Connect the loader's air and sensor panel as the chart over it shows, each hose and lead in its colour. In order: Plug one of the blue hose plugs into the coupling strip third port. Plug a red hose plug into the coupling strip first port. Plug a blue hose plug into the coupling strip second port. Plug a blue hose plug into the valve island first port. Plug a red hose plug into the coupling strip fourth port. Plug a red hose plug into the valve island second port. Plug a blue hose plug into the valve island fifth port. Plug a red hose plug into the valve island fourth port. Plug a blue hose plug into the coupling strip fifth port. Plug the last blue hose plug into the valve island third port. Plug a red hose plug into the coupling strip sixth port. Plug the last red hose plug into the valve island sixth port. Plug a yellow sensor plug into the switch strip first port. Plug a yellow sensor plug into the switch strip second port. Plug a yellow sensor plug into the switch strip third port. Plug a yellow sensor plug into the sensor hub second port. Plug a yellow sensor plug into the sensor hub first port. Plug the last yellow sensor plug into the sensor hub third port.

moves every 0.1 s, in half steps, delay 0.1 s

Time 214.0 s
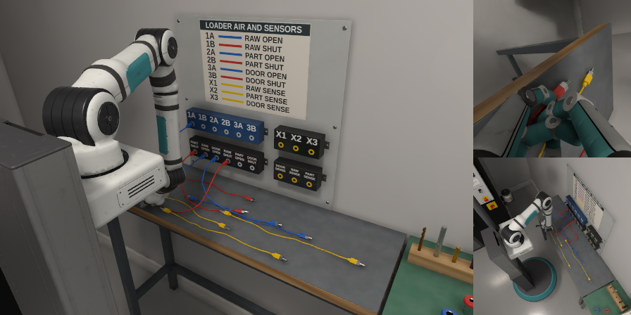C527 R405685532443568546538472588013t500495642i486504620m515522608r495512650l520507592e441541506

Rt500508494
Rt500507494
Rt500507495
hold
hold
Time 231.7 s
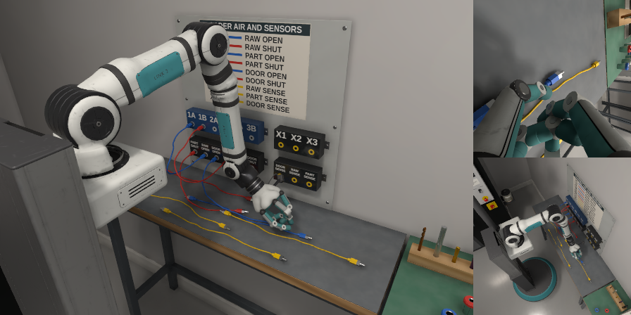C527 R535677482566568468478477405021t500486645i486504620m515522608r492512647l520507592e477536485

R519516495498508502500
R526522490495508503500
R526524490496508501500
R520522491
R513516494500502500500
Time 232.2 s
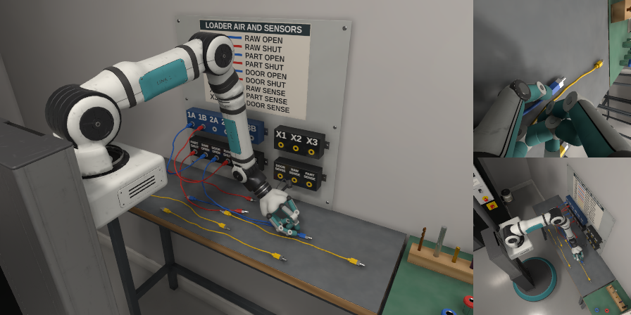C527 R541684481563568462472474408021t500486645i486504620m515522608r492512647l520507592e481543484

R507508493
R505502495
hold
hold
hold
hold
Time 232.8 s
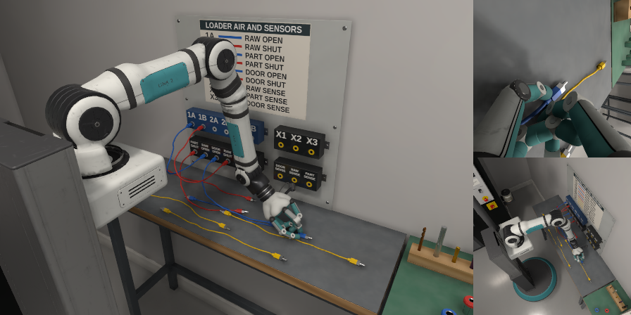C527 R542685480563568462471474408021t500486645i486504620m515522608r492512647l520507592e482545483

R500500500
hold
Rr500499500
hold
hold
Rt500503500r502496500
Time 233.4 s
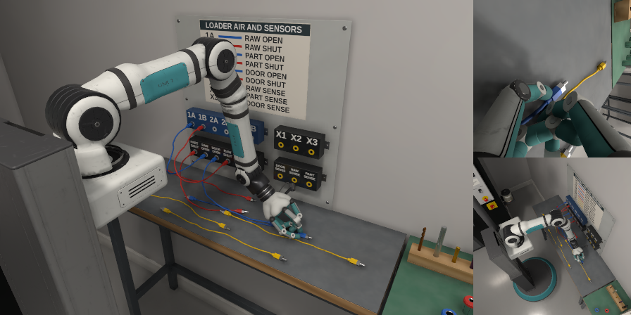C527 R543685480563568462471474408020t500486645i486504620m515522608r492511647l520507592e482545483

Rt500508500r505493498
Rt500508500r505493498
Rt500514496r505492497
Rt500518491r505491496
Rt500519487r506488494
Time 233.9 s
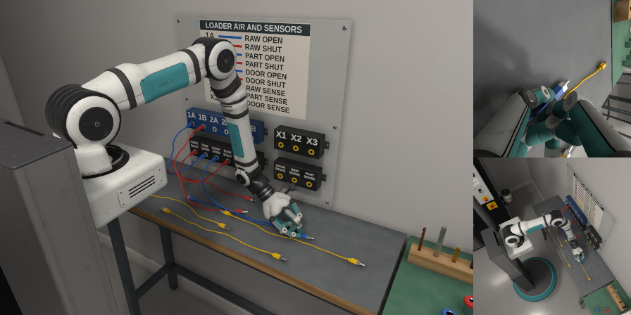C527 R542685480563568462471474408014t500495646i486504620m515522608r494511649l520507592e482545483

Rt500512491r507484490
Rt500504496r506483490
Rt500497499
hold
hold
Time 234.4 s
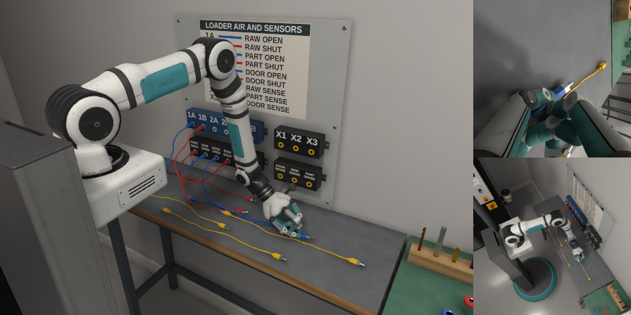C527 R542685480563568462471474408012t500493645i486504620m515522608r496507647l520507592e482545483

Rt500504498r505487492
Rt500509494r505487492
Rt500514491r505486491
Rt500494500r495506501
Rt500486503
